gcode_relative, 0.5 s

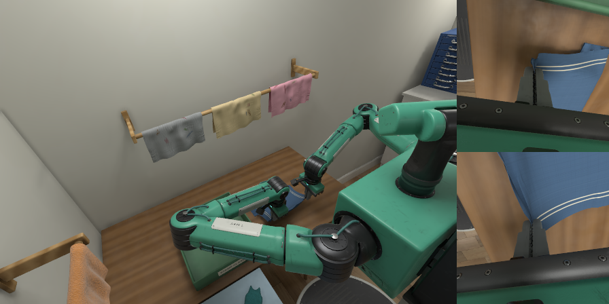R 415 -33 867, 11 0 -99, 99 -2 11, 2. L 408 171 869, 11 -1 -99, 99 -2 11, 2. Base. Camera -103 559 1730, 74 -32 -60, -48 -87 -13

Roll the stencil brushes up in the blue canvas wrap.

T1 G91 G1 X-3.6 Y-0.1 Z-34.5 A-0.1 B-1.2 C0.0 S3.1
T2 G91 G1 X-4.8 Y-0.4 Z-36.3 A0.1 B-1.1 C0.0 S3.1
